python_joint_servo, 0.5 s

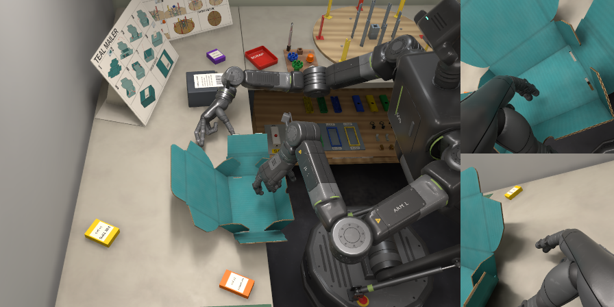R joints 50 25 -19 63 83 -68 14, 624 -153 814, -22 83 -51, 97 17 -15, 96, tips 15 -9 124, 23 101 126, 6 103 125, -10 40 66, -21 39 60. L joints 78 27 -74 110 55 -102 84, 455 63 840, -27 -3 -96, -95 -17 27, 88, tips 15 5 125, 23 -98 125, 6 -98 126, -9 -40 66, -21 -39 60. Torso joints 214. Base. Camera 664 887 1922, -5 -66 -75, -100 5 2
right.servo_j([0.868, 0.429, -0.337, 1.096, 1.456, -1.187, 0.246])
right.gripper.move(0.096)
right.move_thumb(0.015, -0.009, 0.124)
right.move_index(0.023, 0.101, 0.126)
right.move_middle(0.006, 0.103, 0.125)
right.move_ring(-0.010, 0.040, 0.066)
right.move_little(-0.021, 0.039, 0.060)
left.servo_j([1.358, 0.472, -1.285, 1.925, 0.954, -1.784, 1.471])
left.gripper.move(0.088)
left.move_thumb(0.015, 0.005, 0.125)
left.move_index(0.023, -0.098, 0.125)
left.move_middle(0.006, -0.098, 0.126)
left.move_ring(-0.009, -0.040, 0.066)
left.move_little(-0.021, -0.039, 0.060)
torso.move(0.214)
base.move(0.000, 0.000, 0.000)

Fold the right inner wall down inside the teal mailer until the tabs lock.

right.servo_j([0.870, 0.428, -0.337, 1.094, 1.456, -1.187, 0.245])
right.move_thumb(0.015, -0.009, 0.125)
right.move_index(0.023, 0.102, 0.126)
right.move_middle(0.006, 0.102, 0.125)
right.move_little(-0.022, 0.039, 0.059)
left.servo_j([1.283, 0.477, -1.348, 1.873, 0.860, -1.679, 1.457])
left.move_middle(0.006, -0.099, 0.125)
